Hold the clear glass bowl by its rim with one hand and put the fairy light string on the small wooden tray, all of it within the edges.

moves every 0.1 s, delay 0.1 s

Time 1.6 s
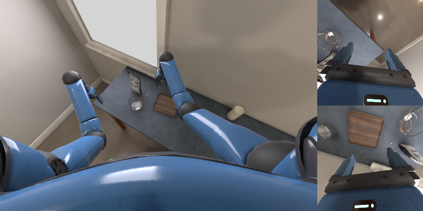C563 R509682383500600500400500495094e534630307 L396681347500600500400500495094e429645278

hold
R500502500 L500502500
R500507500e500507500 L500507500e500507500
R500514500e500516500 L500514500e500516500
R500520500e500521500 L500520500e500521500
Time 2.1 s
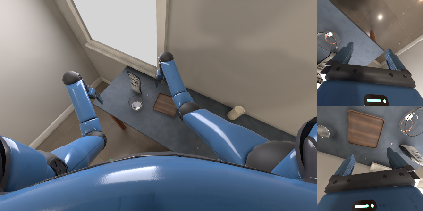C563 R508682383500600500400500495094e534630307 L396681347500600500400500495094e429646278

R500524500e500521500 L500524500e500521499
R500524500e500520500 L500524500e501521499
R500522500e500520500 L500522500e500520499
R500520499e500520500 L500520499e500520500
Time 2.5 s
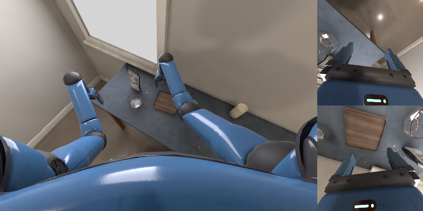C563 R509684383500600500400500495094e534630307 L396683347500600500400500495094e429646278

R500519499e500520500 L500519499e500520500
R500518500e500520500 L500519500e500520500
R500519500e500520500 L500519500e500520500
R500519500e500520500 L500519500e500520500
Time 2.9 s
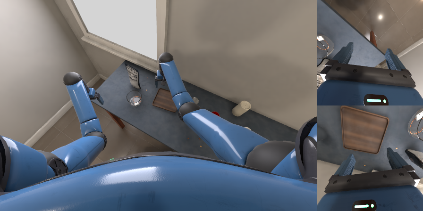C563 R508684383500600500400500495094e534630307 L396683347500600500400500495094e429646278

R500520500e500520500 L500519500e500520500
R500518500e500520500 L500518500e500520500
R500513500e500520500 L500514499e499520501
R500507500e500513500 L500507499e500513501
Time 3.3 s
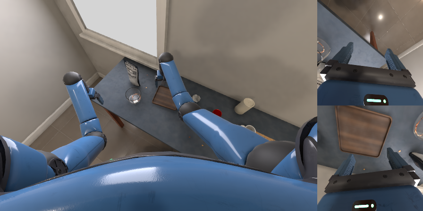C563 R508682383500600500400500495094e534630307 L396681347500600500400500495094e429646278

L500501500
hold
R500500499
hold
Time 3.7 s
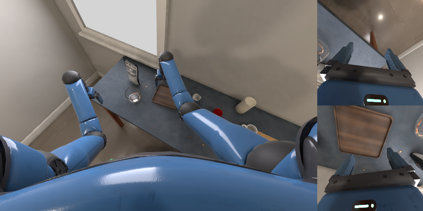C563 R508682383500600500400500495094e534630307 L396681347500600500400500495094e429645278

R500500499500500500460 L500500500500500500460
R497500499501499500460 L503501503502502499460
R492499497501497501460 L509501506504505498460
R483498493503494502500 L517500512508509495500
R474498490504491503460 L525500518513514492500
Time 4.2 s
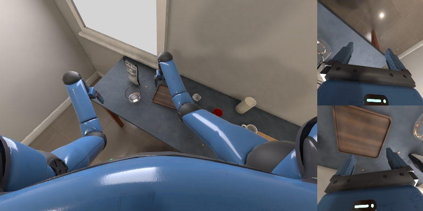C563 R506681382499600502400499492076e532631305 L399681349503600504400502501092e430646277

R469497488505489504460 L531501522516518490460
R466496488506488504462 L534501524517519490460
R466497487506488504500 L535501525517519490470
R466497487505488505500 L536500524517520489500
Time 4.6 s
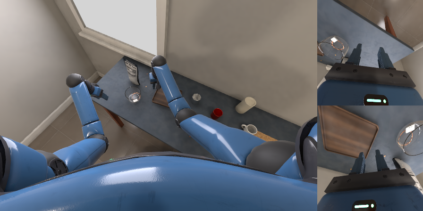C563 R492680377493599509403495475018e529635299 L413681360521595525405513530034e432647275

R466497487505488504500 L535499524518520489500
R465496487506488504500 L535499524518520489500
R465496487506488505500 L536499523518520489500
R466497486505487504500 L536499522518519489500
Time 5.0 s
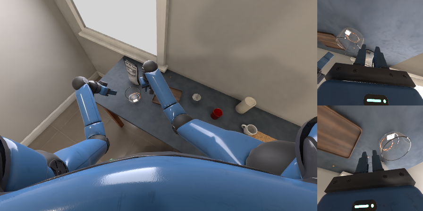C563 R476679371484597515410492457016e526637294 L428681370545581538422515561026e432647276

R466496487505488504500 L534499521517519490500
R467496488505489504500 L533498520517518490500
R474497490504490504500 L527498516514515492500
R482498492503493503500 L518498511510511494500
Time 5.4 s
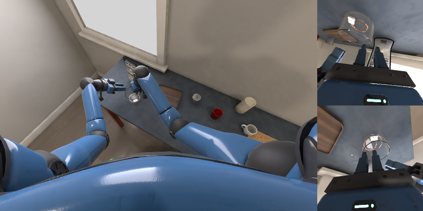C563 R461677365475595519420491441016e522638290 L443681379567562540444507582026e432644282

R490499495502497502500 L510499506505506496500
L504499502502502499500
R500500500500500500500
hold
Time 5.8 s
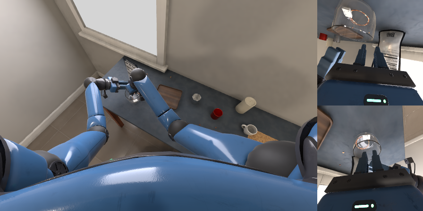C563 R458677363472594520423491437016e522638289 L447680382573557539451503587026e431643284

hold
R500501500 L502504501
R499504501 L505510502
R498509502 L507514503
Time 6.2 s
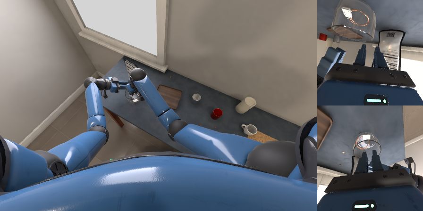C563 R458677364472594520423491437016e522638290 L448682382572557539451503587026e431643284

R497512502 L507516503500500500495
R496514502 L506516503
R496515503 L505513503500500500495
R496515503 L504508502
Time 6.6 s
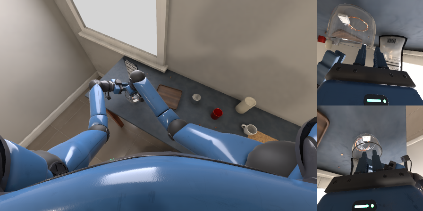C563 R456683365472594520423491437016e521637290 L451689384573557539451503587026e432642286

R496514503 L502503500
R496514503 L500501499500500500495
R496514503 L500500499
R496514502 L500499500500500500495
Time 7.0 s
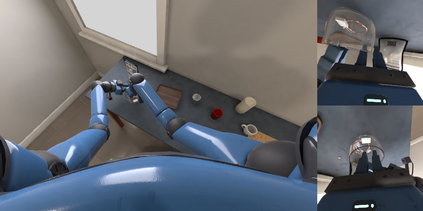C563 R454690366472594520423491437016e520636292 L451691384573557539451503587021e432642286

R496514503
R496514503
R496514503 L500500500500500500495
R496512502
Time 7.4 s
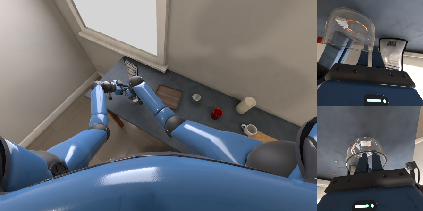C563 R452696368472594520423491437016e518634293 L451690384573557539451503587011e432642286

R497508501 L500500500500500500497
R499504501
R500502500
hold
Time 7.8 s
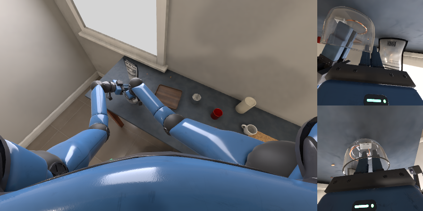C563 R451700368472594520423491437016e517633294 L451690384573557539451503587009e432642286

L500500499500500500497
hold
R500501500
R499503500
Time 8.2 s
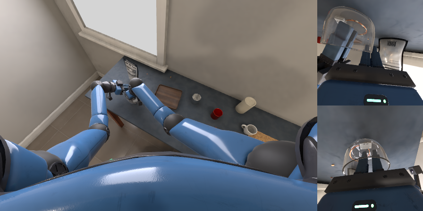C563 R451700368472594520423491437016e517633294 L451690384573557539451503587008e432642286

R498504500
R498504500
R498503501
R498503501
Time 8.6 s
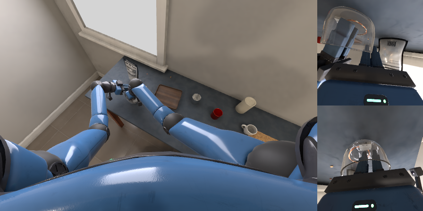C563 R451702368472594520423491437016e516631295 L451690384573557539451503587008e432642286

R499503501
R499504500
R500503500
R500500500
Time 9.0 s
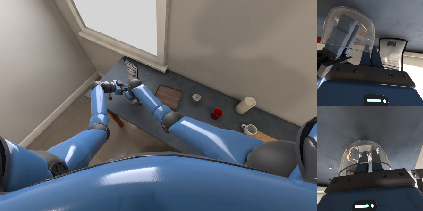C563 R450703369472594520423491437016e515631296 L451690384573557539451503587008e432642286

L500500500
hold
hold
hold
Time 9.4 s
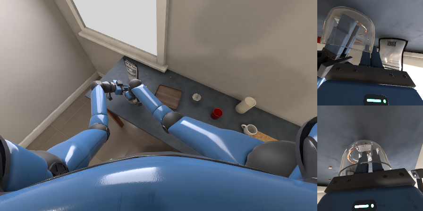C563 R450703369472594520423491437016e515631296 L451690384573557539451503587008e432642286

hold
R500500500500500500484
hold
hold
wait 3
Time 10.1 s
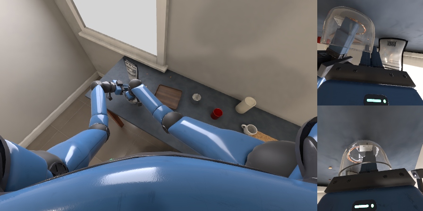C563 R450703369472594520423491437000e515631296 L451690384573557539451503587008e432642286

hold
hold
R500495500
R500489500
R501482500
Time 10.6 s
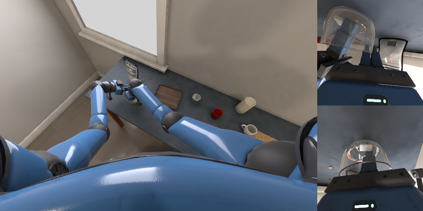C563 R450701369472594520423491437000e516631295 L451690384573557539451503587008e432642286

R501475500
R501470500
R501468500
R501465500
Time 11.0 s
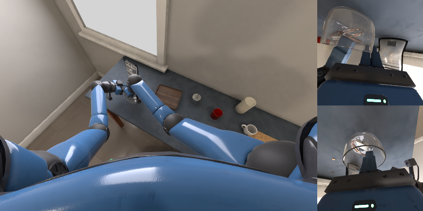C563 R451690369472594520423491437000e517633294 L451690384573557539451503587008e432642286

R501462500
R501460500
R501459500
R501459500
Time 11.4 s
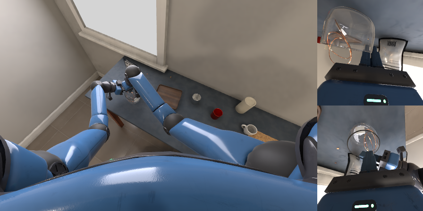C563 R451673369472594520423491437000e516632295 L451690384573557539451503587008e432642286

R500459501
R500462501
R500468500
R500477500
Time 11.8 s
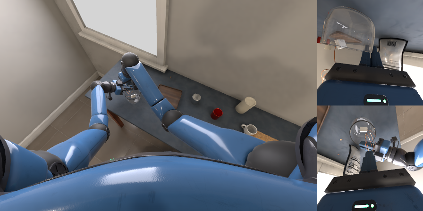C563 R452655369472594520423491437000e514628299 L451690384573557539451503587008e432642286

R500486500
R500494500
hold
R500500500
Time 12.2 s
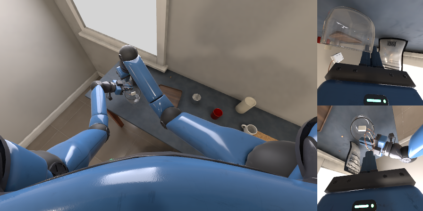C563 R452650369472594520423491437000e513627299 L451690384573557539451503587008e432642286

hold
hold
hold
hold
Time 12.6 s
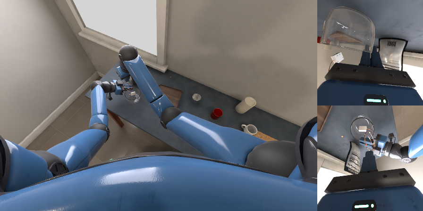C563 R452650369472594520423491437000e513627300 L451690384573557539451503587008e432642286

R505500500
R511500500
R520501501501500500500
R529501503
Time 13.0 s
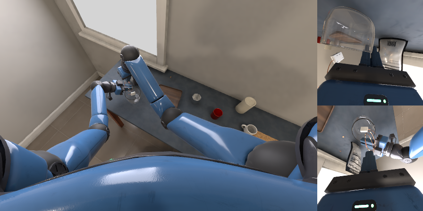C563 R455650369472594520423491437000e516629299 L451690384573557539451503587008e432642286

R538502503501499500500
R544502504502500500500
R548502504502500500500
R548502504502500500500
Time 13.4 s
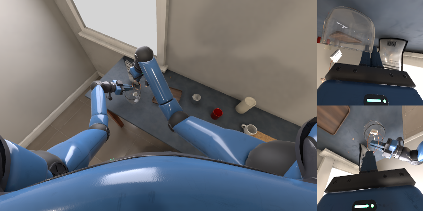C563 R472651371472593523423492436000e526635297 L451690384573557539451503587008e432642286

R548502504502500500500
R548502504502500500500
R548502504
R547504503501500499500
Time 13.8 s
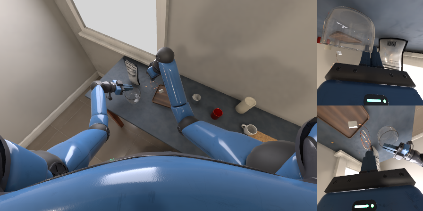C563 R494652373471592526423494436000e537640294 L451690384573557539451503587008e432642286

R544510503
R538517503
R525527501498500500500
R512536499496500500500
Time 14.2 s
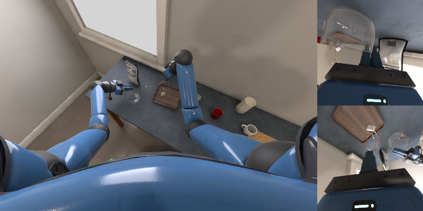C563 R512658374472592526424494436000e544643290 L451690384573557539451503587008e432642286

R504537500496501499500
R501535499496501499500
R500530499
R500525499
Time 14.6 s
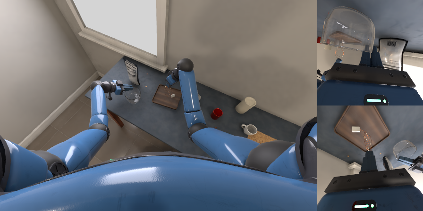C563 R514674374472594520423491437000e545645287 L451690384573557539451503587008e432642286

R500522499
R500522500
R500522500
R500521500
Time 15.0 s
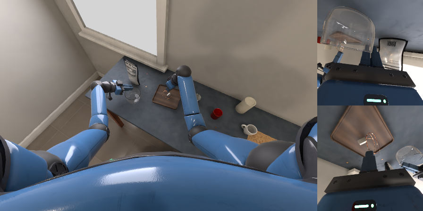C563 R514684374472594520423491437000e546646285 L451690384573557539451503587008e432642286

R500517500
R500511499
R500506499
hold
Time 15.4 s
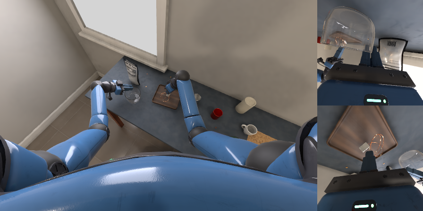C563 R514691374472594520423491437000e546646284 L451690384573557539451503587008e432642286

hold
hold
hold
hold
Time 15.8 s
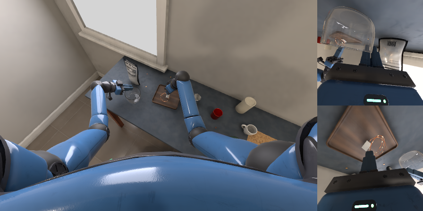C563 R514691374472594520423491437000e546646284 L451690384573557539451503587008e432642286

hold
hold
hold
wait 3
R502502503
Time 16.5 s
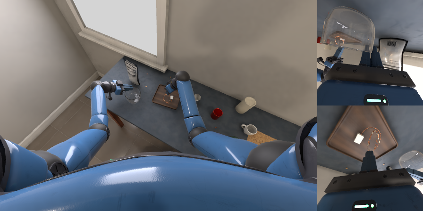C563 R514691374472594520423491437000e546646284 L451690384573557539451503587008e432642286

R504505506
R505510508
R506513509
R506514509
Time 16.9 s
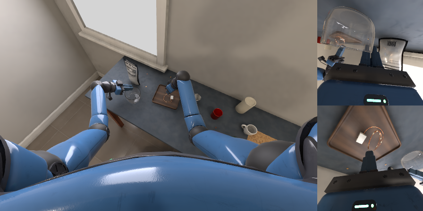C563 R516695376472594520423491437000e546645287 L451690384573557539451503587008e432642286

R505514508
R504512505
R502508503
R501504502
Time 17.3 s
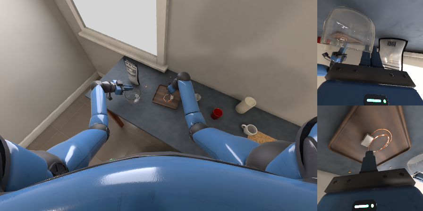C563 R518701379472594520423491437000e547644289 L451690384573557539451503587008e432642286

hold
hold
hold
R500500500500500500515
hold
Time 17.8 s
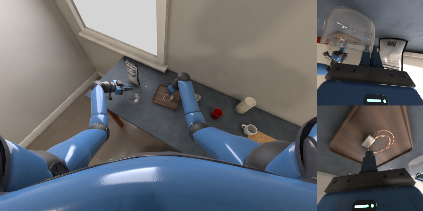C563 R518701380472594520423491437000e547644289 L451690384573557539451503587008e432642286

hold
hold
hold
hold
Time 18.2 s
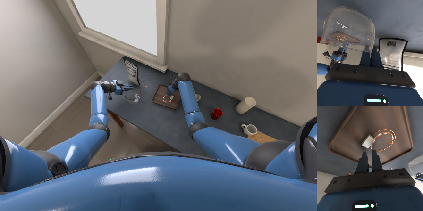C563 R518701380472594520423491437015e547644289 L451690384573557539451503587008e432642286

R500495500 L500500500500500500518
R500487500
R500480499
R500473499
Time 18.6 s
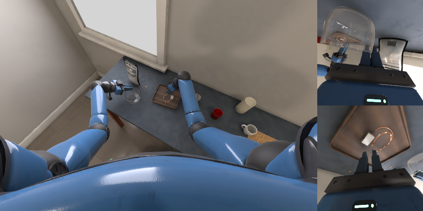C563 R518696380472594520423491437015e547644289 L451690384573557539451503587009e432642286

R501467496500500500540
R502462490500500500540
R504460483499500500540 L499496499
R506458476499499500540 L497490498
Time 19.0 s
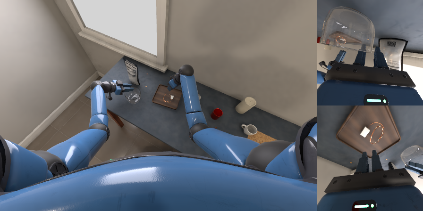C563 R519680375472594520423491437017e547645287 L451690384573557539451503587026e432642286

R506464476500499500540 L495485496
R504475483500500500538 L493480495
R502486490 L489476495500500500540
R501495496 L486473494500500500540
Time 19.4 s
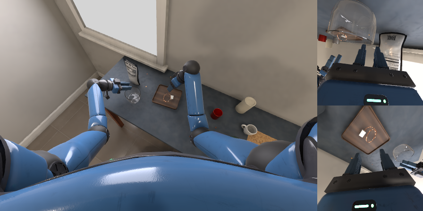C563 R521668368472594521423491437066e548646284 L447681382572557539451503587026e431643284

L483471491500500500540
R500500500 L480470489500500500540
L482473490500500499540
L487480493500501499534
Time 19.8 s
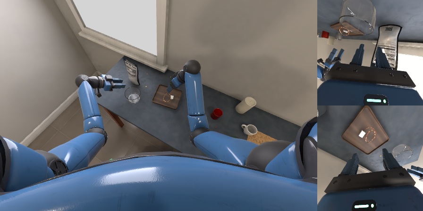C563 R521667368472594520423491437070e548646284 L439669378572557540450503587050e429644281

L493489496500501500500
hold
L500500500
hold
